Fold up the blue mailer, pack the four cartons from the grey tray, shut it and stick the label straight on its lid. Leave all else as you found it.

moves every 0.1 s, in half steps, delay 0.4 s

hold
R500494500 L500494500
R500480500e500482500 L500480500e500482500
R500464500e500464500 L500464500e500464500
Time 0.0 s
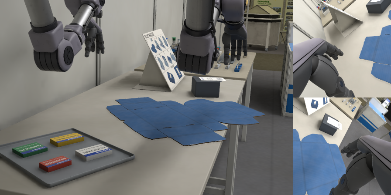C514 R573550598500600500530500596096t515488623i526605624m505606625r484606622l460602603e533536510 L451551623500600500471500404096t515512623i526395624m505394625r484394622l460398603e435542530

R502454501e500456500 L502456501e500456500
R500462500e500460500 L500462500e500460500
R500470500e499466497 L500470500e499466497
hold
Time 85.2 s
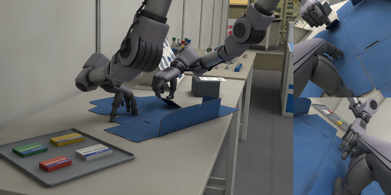C514 R517597626480596481431473433027t516518609i524576610m505544574r489540566l473538559e590525603 L482603592502600504435504424096t515511623i526395624m505391625r484394622l460398603e498535507

R546426513499502497500t500500501 L521444497m500501502
R572454521501502496500 L549446501t500499501m500502500
R591482529502502497500 L579472504m500501499
R602494531502502497500 L599494503498498499500
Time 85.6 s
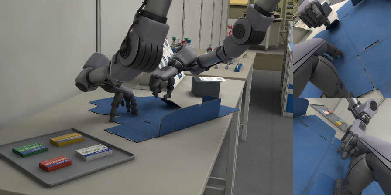C514 R515592624480596481431473433027t515517608i524576610m505544574r489540566l473538559e590527599 L482603592502600503436504424096t515513623i526395624m505392625r484394622l460398603e498535507

R603498532503502495500 L603502503m500500499
R596504529503502495500 L598504504
R594514528503502495500 L596506503
R594530528504500493500 L592520503500498500500
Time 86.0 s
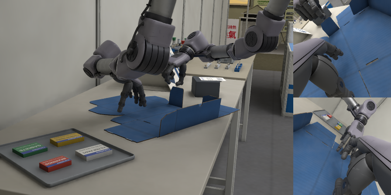C514 R529582629482597483429475434028t515517608i524576610m505544574r489540566l473538559e602532596 L492594591500600500436500423096t515513623i526395624m505394626r484394622l460398603e504536503

R587544524504500493500 L571534501
R582550520506498494500 L538540501
R582556520507498493500 L512544500
R581556522507498493500 L500540500
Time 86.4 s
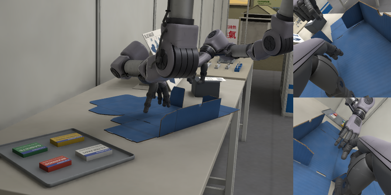C514 R551582635485598486427479434028t515517608i524576610m505544574r489540566l473538559e618533597 L514595592500600500437500423096t515512623i526395624m505394625r484394622l460398603e523538502

R573550519504498493500 L497532498
R546530511503500495500
R514508504 L497528493
L497528493
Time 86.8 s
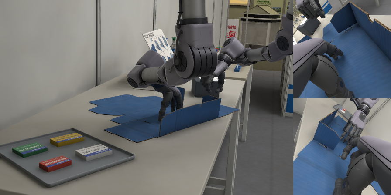C514 R571593641489599490427486433028t515517608i524576610m505544574r489540566l473538559e629531599 L524603593500600500437500422096t515512623i526395624m505393625r484394622l460398603e532538503

Lt500498501m500499503
Lt500497501
hold
R500504500 Lm500498503
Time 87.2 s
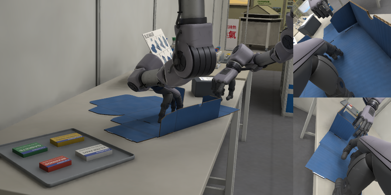C514 R581600643492599492427489432028t515517608i524576610m505544574r489540566l473538559e633529601 L524603593501600502437503422096t515514622i526395624m505394624r484394622l460398603e532538503

R501522498 Lt500497501
R501538498 Lt500496501
R501534498
R497520498 Lm500498502
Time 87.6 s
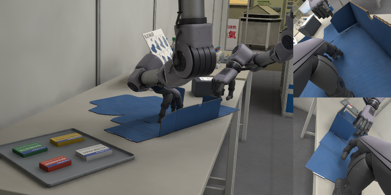C514 R581600643493599493427490432028t515517608i524576610m505544574r489540566l473538559e633530601 L524603593502600503437503423096t515514623i526395624m505394624r484394622l460398603e532538503

R486508488 L499530497t499496501m500498502
R481504478499500502500t500500501 L501530498m500497502
R488498482490500512500 L501530498t499494502
R490494486479500522500 Lt499493502m500494502
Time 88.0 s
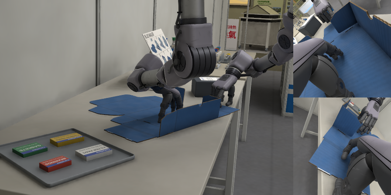C514 R581606643493599492427489432028t515517608i524576610m505544574r489540566l473538559e630529602 L524603593502600503437504423096t515513623i526395624m505394625r484394622l460398603e532538503

R493490488476500525500t501505499 Lt499491503
R492488490477500523500t501506498 L499530494t499490503m500491501
R492484490479500522500t501508497 Lt499489503m500490501
R490478489485500516500t501509497 Lm500490500
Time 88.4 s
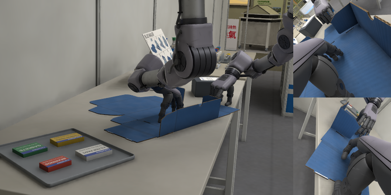C514 R579605642488599489428483433032t515513610i524576610m505544574r489540566l473538559e630530601 L525603594502600504437505423096t515516622i526395624m505398626r484394622l460398603e532538503

R488476485491498511500t501510496 Lt499489503m500489500
R484476480495498504500t501511496 Lt500488503m500488500
R479478477502500497500t501512496 Lt500487504m500487500
R475480472507500490500 Lt500486504
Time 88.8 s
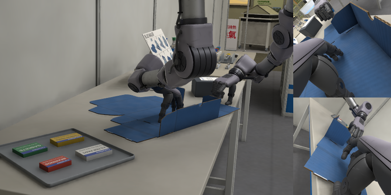C514 R579602642473593475431463437034t515511610i524576610m505544574r489540566l473538559e627527608 L525603594502600504437505423096t515516622i526395624m505398626r484394622l460398603e532538503

R471484467508498488500t500509497 Lt500487503m500485499
R468488465508500491500 L497530493
R468494462508500491500t500506499 L495530492m500484499
R469500463507500490500 L497530491t499489503m500486498
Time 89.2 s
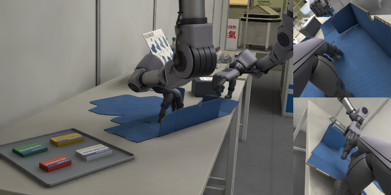C514 R578595641474594477431465436028t516516608i524576610m505544574r489540566l473538559e630528605 L525603594502600504437505423096t515515622i526395624m505398626r484394622l460398603e532538503

R480508472t499501502 L496528488t498490502m500495499
R489514481t498500502 Lt498491502m500501500
Rt498499503 Lt497493501m500504501
R494516487t497498503 Lt497494501m500506502
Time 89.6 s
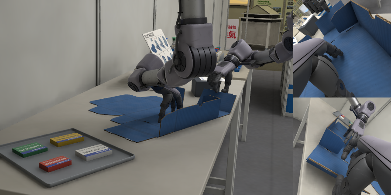C514 R574590637484598485429478433023t517522605i524576610m505544574r489540566l473538559e633531598 L524603594501600502437502422096t516514622i526395624m505384625r484394622l460398603e532538503

Rt497497504 Lm500508503
R494516487499500502500t497496504 Lm500511503
Rt497496504 Lm500513503
Lt497493501m500515503
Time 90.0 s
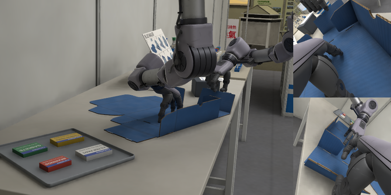C514 R572590636486598486428480433023t517522605i524576610m505544574r489540566l473538559e633532596 L524604594500600501438501422096t516514622i526394624m505382623r484394622l460398603e532538504

Rt497499503 Lm500517504
Lm500519504
Rt497501502 Lt496492501m500521504
Rt497502502 Lt496492502m500523504
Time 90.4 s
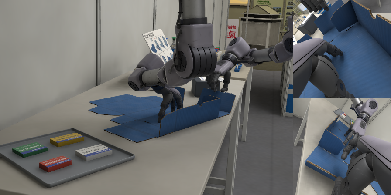C514 R573589636486598487428481433027t516518607i524576610m505544574r489540566l473538559e633532595 L524604594501600501438501422096t516515621i526394624m505383623r484394622l460398603e532538504

Rt497503502 Lm500524504
Rt497504502 Lt496491502m500525504
Lm500526504
Lm500527504
